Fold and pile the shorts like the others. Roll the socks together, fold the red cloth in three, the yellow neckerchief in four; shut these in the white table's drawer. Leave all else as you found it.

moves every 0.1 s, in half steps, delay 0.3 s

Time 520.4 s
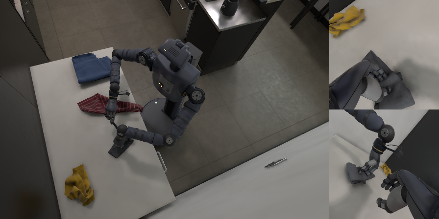C564 R446842391495586450492450414030t515524624i521569625m504569625r487570622l472572609e445816515 L464859354529591531563458565022t515471624i521434625m504433625r488433621l472431609e545801338

L501502501510500491500t504465484i499518493m500509496r500505500l500505500
L501502501512500486500t504471485i499516493m500509496
L500500500515500486500t504473486i499517493m500508497r500502500l500502500
L501500501515500486500t504472485i499518493m501508498
L503502500510500491500t505469482i499520492m501509497r500502500l500502500
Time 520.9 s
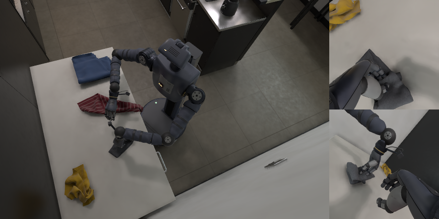C564 R446842391495586450492450414030t515524624i521569625m504569625r487570622l472572609e445816515 L464859354535585539558448562005t516459621i521439624m504438624r488439621l472437609e542801340

L501500501506500495500t505468481i500521491m501510496r500503500l500502500
Li501522491l500502500
Lt505468481i500523491m500510496l500502500
L500502500r500501500
Lt504467480m500511496r500501500
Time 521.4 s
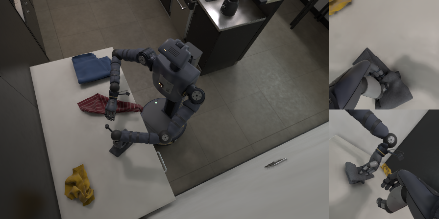C564 R446842391495586450492450414030t515524624i521569625m504569625r487570622l472572609e445816515 L465859355543577547552436556003t516458621i520439624m504440624r488442621l473440609e538800343

Li500524490r500502500l500501500
Lt505466480m501511496
Ll500501500
Ll500501500
Ll500501500
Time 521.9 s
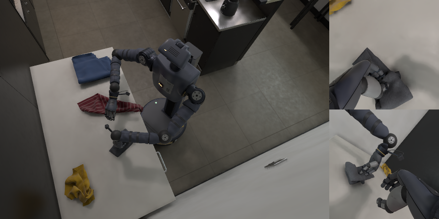C564 R446842391495586450492450414030t515524624i521569625m504569625r487570622l472572609e445816515 L465859355544577547552436556002t515458622i516439625m504442624r488444621l473442609e538800343

Lr500501500
Li504525490
L500498500
L501494501500502500500t505466479m500511495
L503488503l500501500
L504480504500502500500t504465479r500501500
L505474506500504500500i500526489m501511495
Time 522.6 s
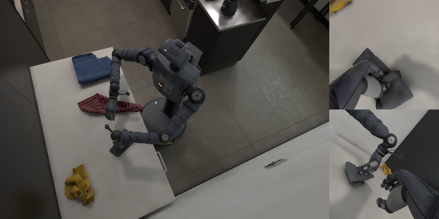C564 R446842391495586450492450414030t515524624i521569625m504569625r487570622l472572609e445816515 L465859355544577547552436556002t517457622i520439626m504441625r488446622l473443609e538800343

L510466507501506499500
L512462510501506499500l500501500
L515462513500508500500m502511495r500501500
L516464515500508500500e509482486
L518462516500510500500
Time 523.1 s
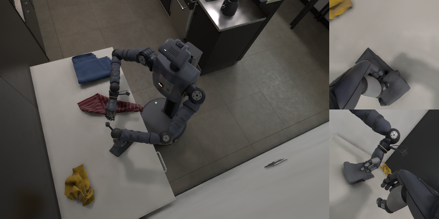C564 R446842391495586450492450414030t515524624i521569625m504569625r487570622l472572609e445816515 L467851357546576545555435554002t516457622i518438626m503442624r488446622l473445609e539798341

L516462518500510500500
L519462521499510501500
L522462521499510501500
L523464522500512500500
L526466522500514500500
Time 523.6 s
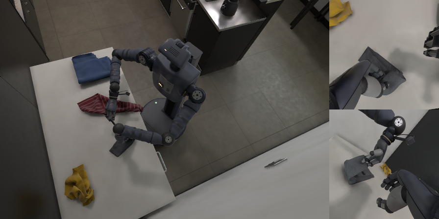C564 R446842391495586450492450414030t515524624i521569625m504569625r487570622l472572609e445816515 L472841361549577540560437549002t517457622i517439626m505442624r488447622l473445609e542794337

L527472521499514501500
L527480521499514501500
L529490520499514501500
L530496518499514501500
L533502518501514501500
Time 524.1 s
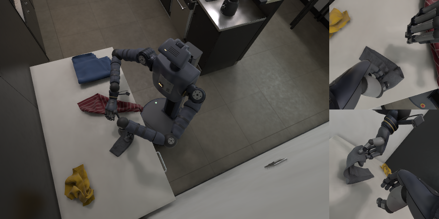C564 R446842391495586450492450414030t515524624i521569625m504569625r487570622l472572609e445816515 L479833367552579533566438543002t517457622i517438626m505442624r488447622l473445609e545792334

L535508517501516501500
L535514517499516501500
L535516517499516501500
L532518517500516500500m500512495
L526518514501514501500
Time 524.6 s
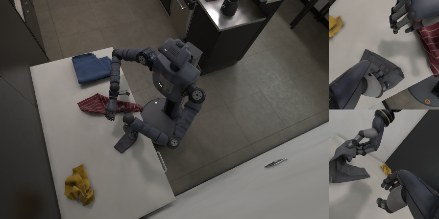C564 R446842390495586450492450414030t515524624i521569625m504569625r487570622l472572609e445816515 L487835371555580525573440533001t518457622i517438626m505442624r488447622l473445609e551794332

L521516511500510503500t503466479e516502494
L515512508499506501500i502528488
L508506503
Lr500501500l500501500
Lt501466479m500513494
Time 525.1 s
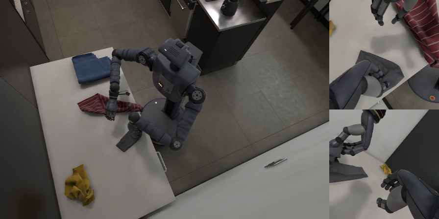C564 R446842390495586450492450414030t515524624i521569625m504569625r487570622l472572609e445816515 L494839374556581519577441526000t518455622i517438626m504442625r488447622l473445609e555796331

Lt501466479
hold
Li497529487r500501500
Lm502513494l500501500
Lt501466479
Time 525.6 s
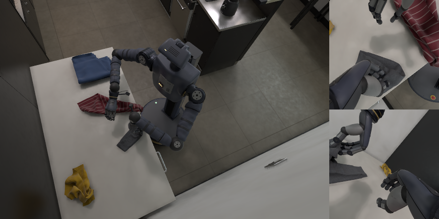C564 R446842391495586450492450414030t515524624i521569625m504569625r487570622l472572609e445816515 L494839374556581518577441525000t520454622i522437627m503442626r488448622l473446609e555796331

Li498530487
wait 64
L503504500
L503512500500498500500
L503520500501496499500
L503524500501494499500
L503530500500492500500
L503538500499492499500
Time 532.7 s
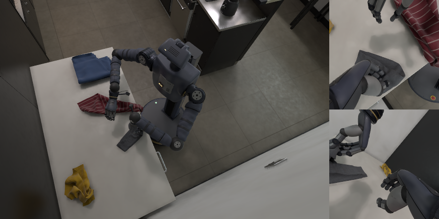C564 R446842391495586450492450414030t515524624i521569625m504569625r487570622l472572609e445816515 L495841374556581519577441526000t520454622i521437627m503442626r488449622l473447609e556797331

L503540500500492497500
L500540500501492499500
L499540499501492499500
L497538497501492499500
L496532496500492500500
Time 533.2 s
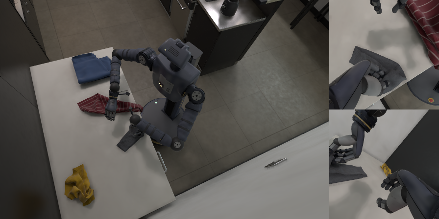C564 R446842391495586450492450414030t515524624i521569625m504569625r487570622l472572609e445816515 L495850374556580523574440531000t520454622i521437627m503442626r488449622l473447609e557801332

L496526496500494500500
L496522498501496499500
L496516498
L494510497
L492508494
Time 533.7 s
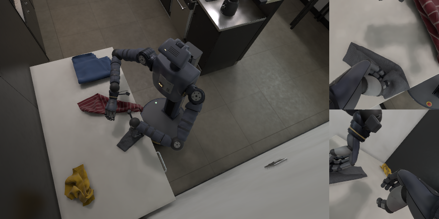C564 R446842391495586450492450414030t515524624i521569625m504569625r487570622l472572609e445816515 L494859374555579528571439535000t520454622i521437627m503442626r488449622l473447609e558806333

L486508488t502466478
L481508485499502499500
L477508481499504499500
L473508479500506500500t501465478
L471508478
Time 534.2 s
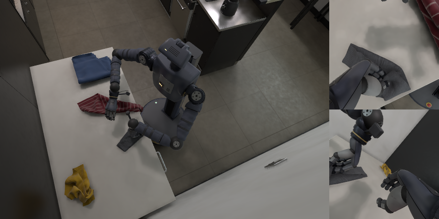C564 R447842391495586450492450414030t515524624i521569625m504569625r487570622l472572609e445816515 L492859372555579528571438535000t520455622i521438627m503442626r488449622l473447609e557806334

L471508478499504501500
L474508480497504500500
L479508484499504499500
L485508487
L489508488500502500500
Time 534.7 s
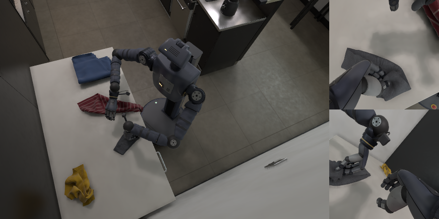C564 R447842391495586450492450414030t515524624i521569625m504569625r487570622l472572609e445816515 L485859367556579525572439532000t520455622i521438627m503443626r488449622l473447609e552805336

hold
L497508497
hold
hold
L501508499
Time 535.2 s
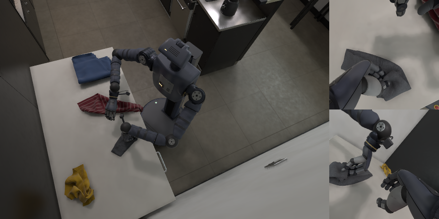C564 R447842391495586450492450414030t515524624i521569625m504569625r487570622l472572609e445816515 L481859365557579524573438530000t520455622i521438627m503443626r488449622l473447609e549804337

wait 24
L501504499
L503500500
L506496500
L507492502
L508492503
L513496505
L517500506
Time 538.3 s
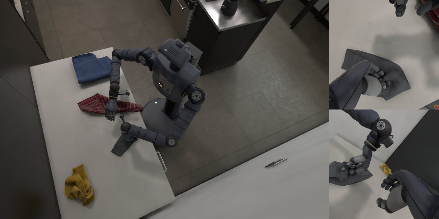C564 R446842391495586450492450414030t515524624i521569625m504569625r487570622l472572609e445816515 L482858365557579524572438531000t520455622i521438627m503443626r488449622l473447609e549803337

L518502508
L519502509e513498491
L518502508
L514500506
L510500505t501466478
